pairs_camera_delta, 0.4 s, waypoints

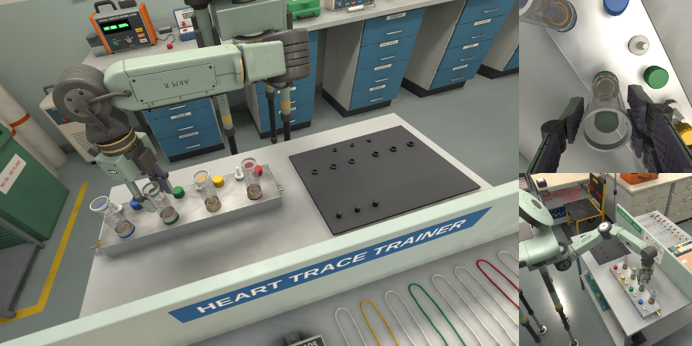R -233 51 526, 11 69 71, 29 -71 64, 44. Base. Camera 521, -11 -69 -71

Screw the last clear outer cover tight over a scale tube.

position x=+0 y=+0 z=+0 rotation rx=-5.9 ry=-35.9 rz=-36.8 | base forward=+0 left=+0 turn_left=+0.0
